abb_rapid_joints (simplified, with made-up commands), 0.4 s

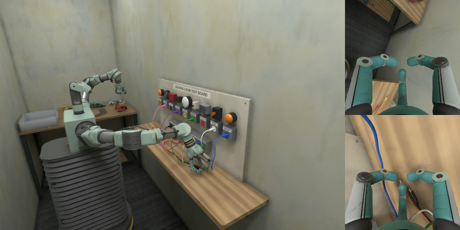R joints 114 64 -123 75 -129 83 45, 561 -629 25, 29 -41 -87, -50 71 -50, 23, tips 0 -20 133, 17 10 133, -17 10 132. L joints 156 57 -127 104 -142 136 39, 438 477 284, 29 51 -81, 40 70 59, 23, tips 0 19 133, 16 -10 132, -17 -10 133. Torso joints 216. Base. Camera -4 -1348 640, 45 84 -31, 88 -48 -4
T_ROB_R: MoveAbsJ [114.4,64.4,-122.6,74.8,-129.1,82.7,44.8], v10, fine, tool0;
T_ROB_R: g_MoveTo 22.8;
T_ROB_R: Set_thumb [0.0,-19.6,133.0];
T_ROB_R: Set_index [16.8,9.5,132.8];
T_ROB_R: Set_middle [-16.7,9.7,132.1];
T_ROB_L: MoveAbsJ [156.2,57.0,-127.2,103.9,-142.0,135.8,39.0], v10, fine, tool0;
T_ROB_L: g_MoveTo 22.5;
T_ROB_L: Set_thumb [0.0,19.3,132.6];
T_ROB_L: Set_index [16.2,-9.9,132.4];
T_ROB_L: Set_middle [-16.9,-9.9,132.9];
Set_torso [215.7];
Set_base [0.0,0.0,0.0];

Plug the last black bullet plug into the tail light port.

T_ROB_R: MoveAbsJ [114.1,63.2,-122.3,77.5,-130.2,83.8,47.9], v60, fine, tool0;
T_ROB_R: g_MoveTo 22.5;
T_ROB_R: Set_thumb [0.0,-19.5,133.0];
T_ROB_R: Set_index [17.2,9.8,132.5];
T_ROB_R: Set_middle [-16.8,9.8,132.0];
T_ROB_L: g_MoveTo 22.8;
T_ROB_L: Set_thumb [0.0,19.9,132.7];
T_ROB_L: Set_index [16.0,-9.9,132.5];
T_ROB_L: Set_middle [-16.8,-10.3,132.8];
Set_base [0.0,-0.1,0.0];
